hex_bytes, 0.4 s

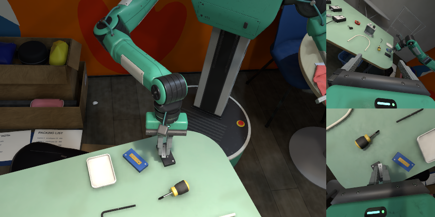R 71 766 497, 2 97 -26, -100 2 -3, 11. L 475 569 479, -88 38 -30, -44 -37 82, 110. Camera 828, 7 76 65, 100 -9 0

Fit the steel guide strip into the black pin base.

71578F88F8D58164E8FF8800800800800800800000
